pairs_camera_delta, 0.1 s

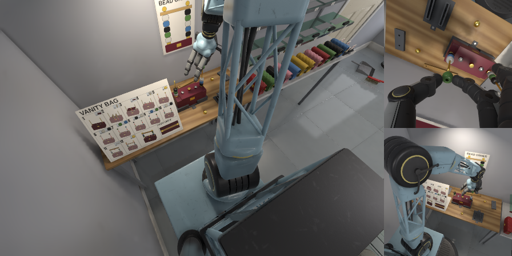R 57 -338 836, -8 35 93, -63 71 -32, 17, tips 0 -23 175, 30 94 176, 0 17 177, -30 98 175. Camera 799, 0 -51 -86

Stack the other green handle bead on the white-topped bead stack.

position x=-1 y=+4 z=+6 rotation rx=+0.0 ry=-0.3 rz=-0.4 grip=-15 thumb thumb_x=+0 thumb_y=+13 thumb_z=-5 index index_x=+0 index_y=+0 index_z=+0 middle middle_x=+0 middle_y=-19 middle_z=-8 ring ring_x=+0 ring_y=+0 ring_z=+0
